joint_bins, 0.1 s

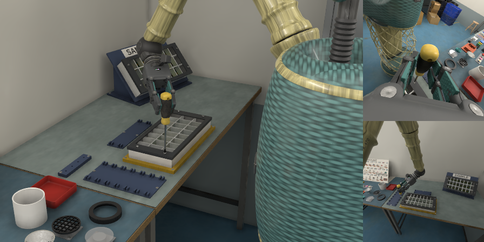R joints 150 20 -20 117 25 -79 18, 496 -318 214, -40 75 -53, 87 49 3, 32. Torso joints 594. Base. Camera 185 1008 790, 17 -89 -42, -98 -20 2

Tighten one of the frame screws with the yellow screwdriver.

132 130 124 133 137 134 132 1 128 128 128 128
